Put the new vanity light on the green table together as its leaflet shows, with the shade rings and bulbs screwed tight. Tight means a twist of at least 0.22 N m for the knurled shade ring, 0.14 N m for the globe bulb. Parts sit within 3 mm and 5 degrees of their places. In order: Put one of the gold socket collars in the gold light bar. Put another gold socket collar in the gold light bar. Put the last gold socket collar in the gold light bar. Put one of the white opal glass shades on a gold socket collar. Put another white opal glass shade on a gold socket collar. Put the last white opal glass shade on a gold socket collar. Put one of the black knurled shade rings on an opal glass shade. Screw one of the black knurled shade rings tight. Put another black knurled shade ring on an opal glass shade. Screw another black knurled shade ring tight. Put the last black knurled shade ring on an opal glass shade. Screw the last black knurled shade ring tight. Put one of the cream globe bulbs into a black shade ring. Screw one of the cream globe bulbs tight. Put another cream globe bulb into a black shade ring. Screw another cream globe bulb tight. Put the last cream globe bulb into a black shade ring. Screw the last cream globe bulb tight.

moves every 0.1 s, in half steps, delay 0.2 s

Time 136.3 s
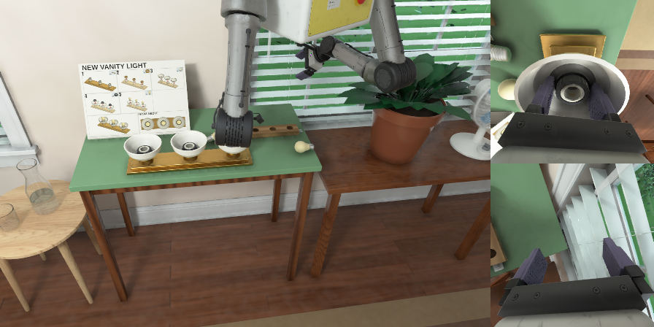C540 R561668618440567544504447585094e625631525 L493707528501600500520500402058e504637451

L501500502500380500500
L500500503500380500500e614494554
L501500502500382500500
L500500503500390503485e598488570
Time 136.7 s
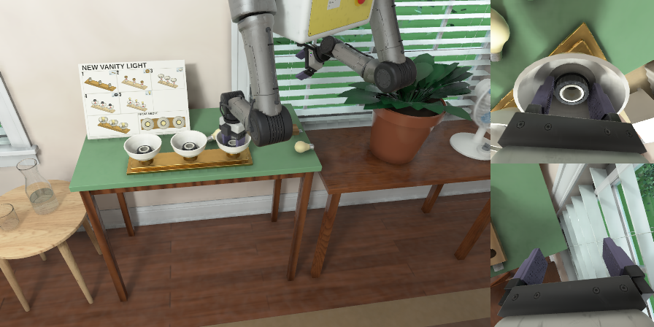C540 R561668618440567544504447585094e625631525 L493707528501600500588499452058e529637459

L501500502500430503500
L500498503500472503500
hold
hold
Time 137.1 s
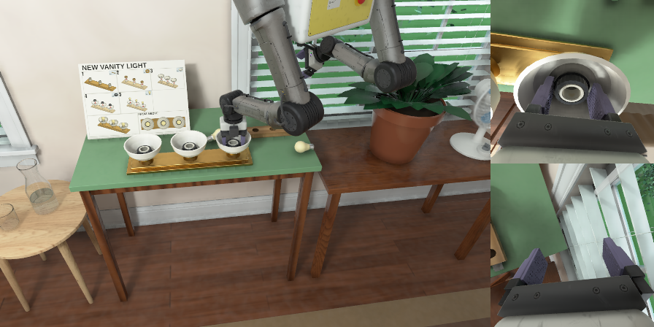C540 R561668618440567544504447585094e625631525 L493708528500600500599500514053e542635469

hold
hold
L500498503500502500490
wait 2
L500498503502548499500
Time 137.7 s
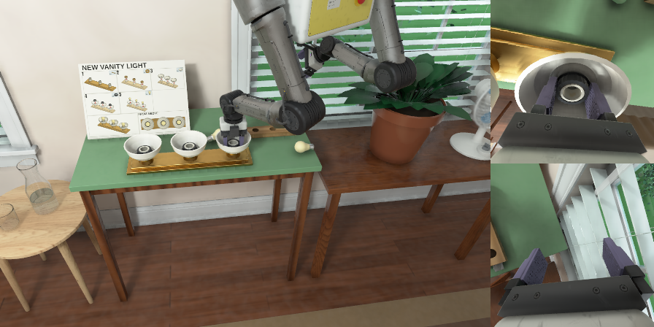C540 R561668618440567544504447585094e625631525 L493707528500600500599500514049e542635469

L500498503502594499500e416512437
L501500504500618500500
L501500504500618500500e384508440
L501500504502618499500
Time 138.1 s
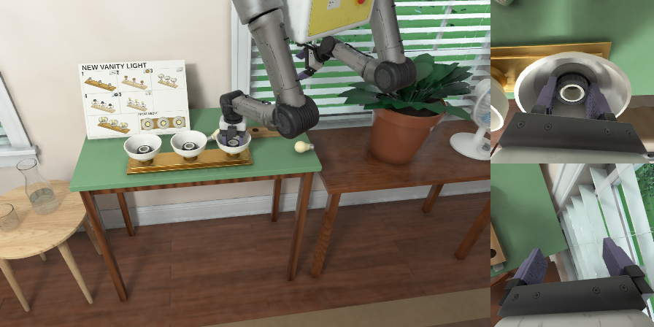C540 R561668618440567544504448585094e625631525 L493708528500600500596500472049e529637459

L501500504500618497500
L502500503500618497500e377498474
L502500503499620498500
L502500503500620500500
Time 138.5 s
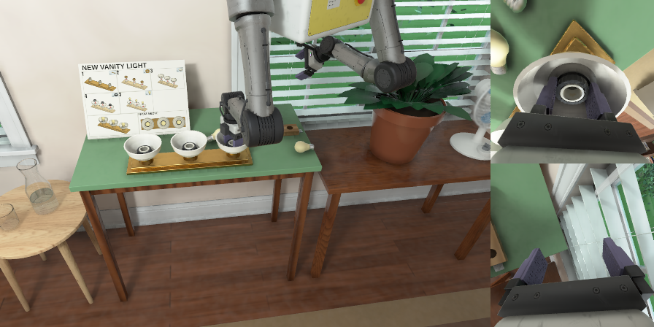C540 R561668618440567544504448585094e625631525 L492708528500600500543500410049e504637451

L502500503500618500500
L501500502499618498500
L503500500499618498500e399486520
L503500500500618500500
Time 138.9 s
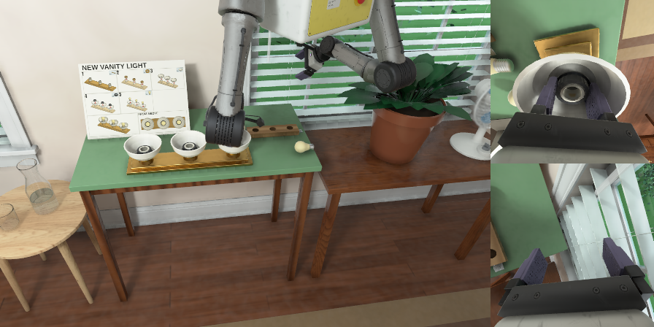C540 R560668618440567544504447585094e625631525 L492708528500600500459500409049e482635452

L503500500500618500500
L503500500500618500500
L502500499500616500500
L500500500500616500500
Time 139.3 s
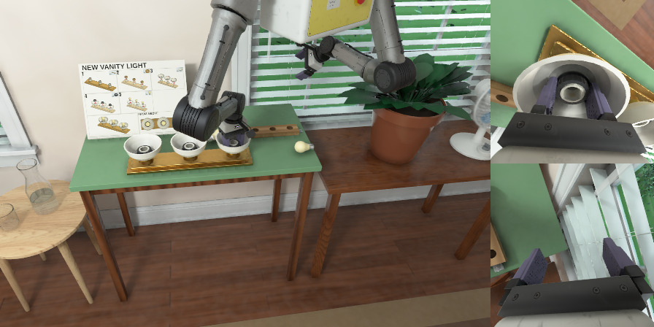C540 R560668618440567544504447585094e625631525 L493708528500600500404500471049e465632458

L500500500500618500500
L500500500500618500500
L500500500500618500500
L500500500500616500500
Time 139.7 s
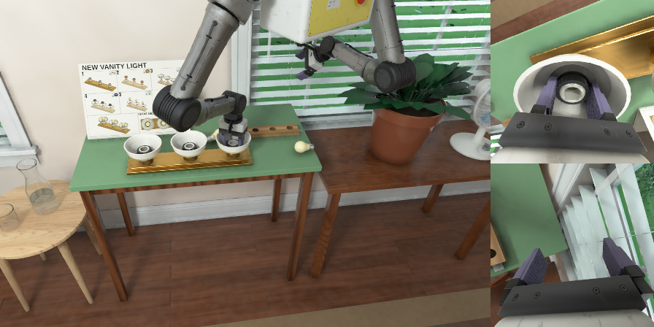C540 R561668618440567544504447585094e625631525 L493708528500600500415500553049e453628465

L500500500500616500500e453480548
L500500500500616500500
L498500501500618500500
L498500501500618500500
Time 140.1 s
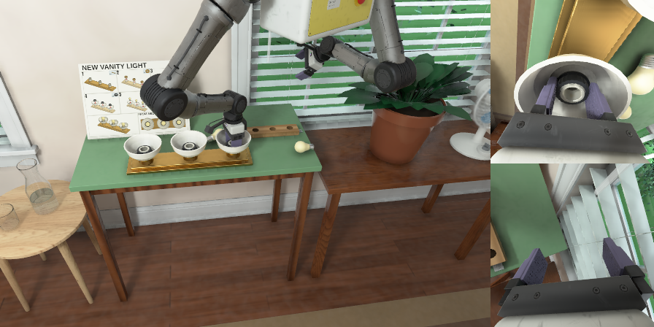C540 R561668618440567544504447585094e625631525 L493708528500600500483500599049e443625475

L498500501500610500500
L498498501500572500500
hold
hold
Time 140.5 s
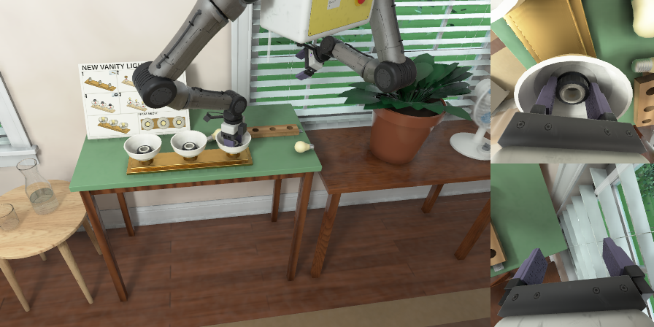C540 R561668618440567544504447585094e625631525 L493708528500600500558500582049e438621483

hold
hold
hold
L501496502
hold
hold
L501496502500504500510
L501496502500504500509
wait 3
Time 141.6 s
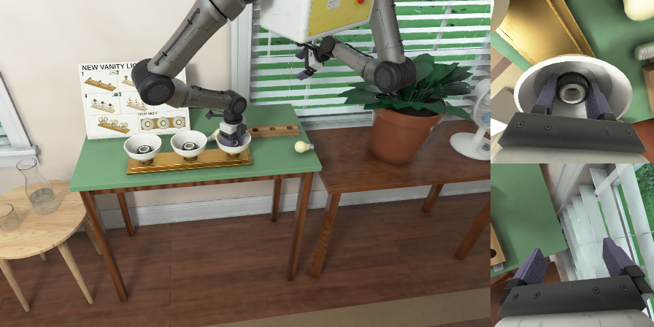C540 R561668618440567544504447585094e625631525 L493708528500600500561500579048e438621484

hold
L499490498
L499468498
L498440501
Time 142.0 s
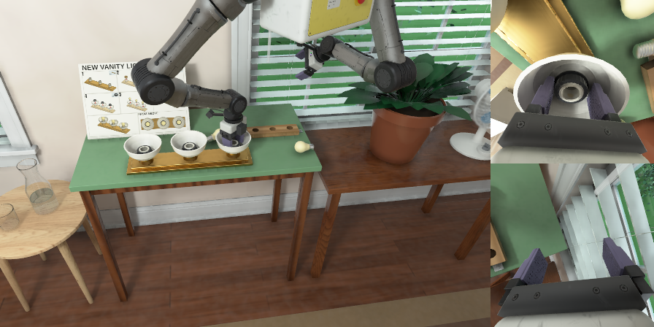C540 R561668618440567544504447585094e625631525 L493707528500600500562500578057e437621484

L501410502500498500500
L511400502501480494509
L528406505502448489500
L542430507500422483500
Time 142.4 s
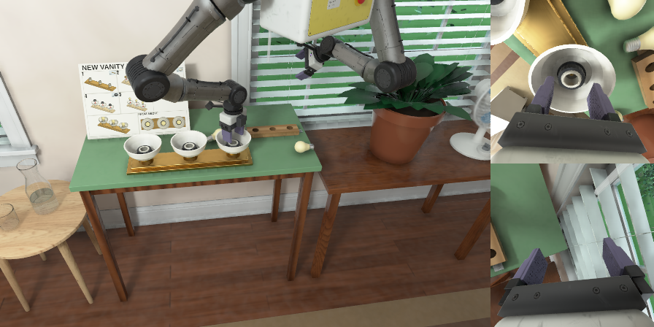C540 R561668618440567544504447585094e625631525 L493693529500600500561500579057e433616481

L553462509498408480500
L556488510494400477500
L557498511490400475500
L557500511487402475500
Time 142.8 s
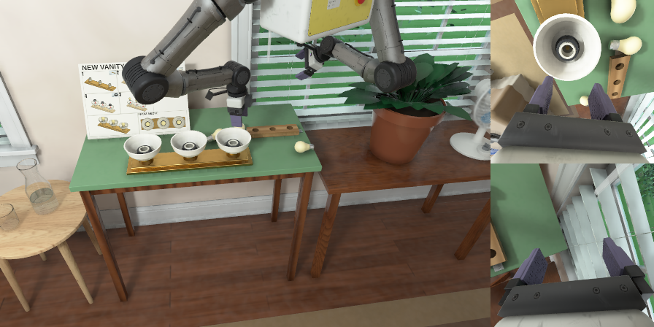C540 R561668618440567544504447585094e625631525 L502681530512599503509496600066e438620474

L554500511484402474500
L555498508480402475500
L554498511477404474500e558530471
L554498511473406472500e561528472
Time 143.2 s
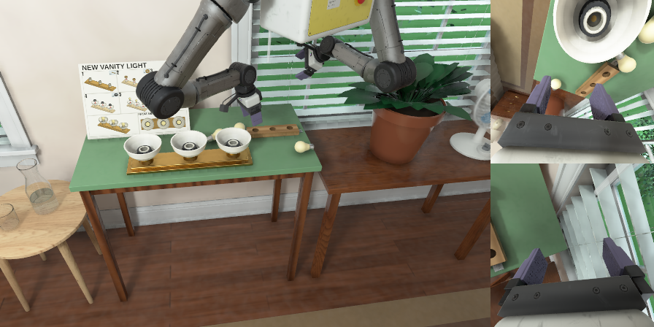C540 R561668618440567544504447585094e625631525 L513681532526596507442510581066e450627467

L554498511472406471500e566528468
L556498510468408469500e575526467
L554498511464410469500
L554498511461412469500
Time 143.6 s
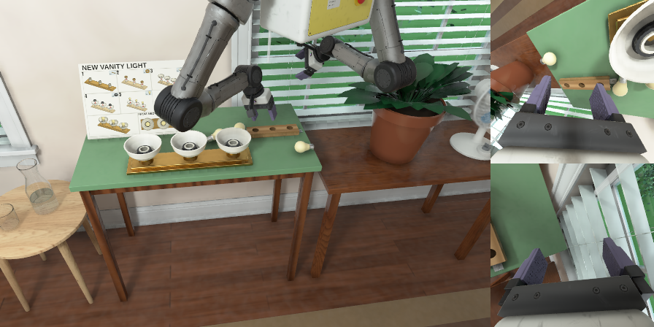C540 R561668618440567544504447585094e625631525 L525680534539591511410536522066e463633461

L554498511458414468500
L553498509455416468500
L553498509451416466500
L553498509449418465500
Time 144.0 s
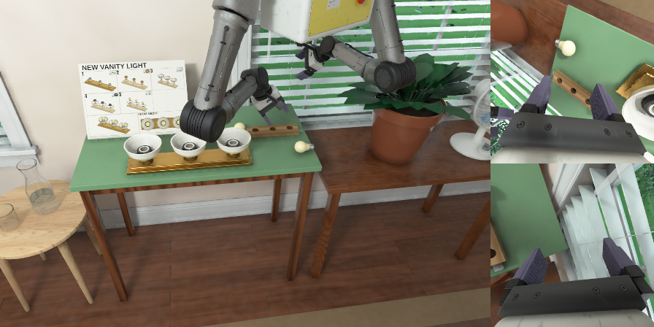C540 R561668618440567544504447585094e625631525 L536680536552584514428552454066e482636455

L556498510448422464500
L554506511446426465500
L554520511443430464500
L547538508449440470500
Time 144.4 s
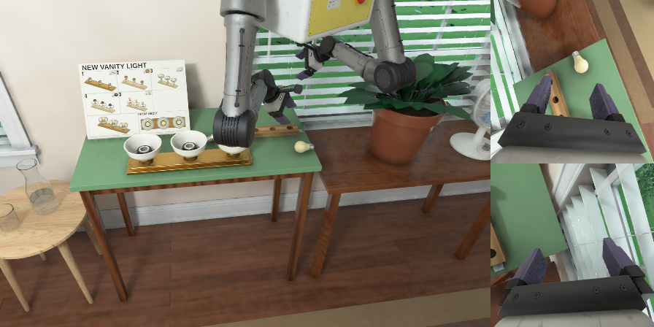C540 R561668618440567544504447585094e625631525 L547679538564575517482537409066e504637451

L537556508461456476500
L526566506477474484500
L516572506487486492500
L510568503
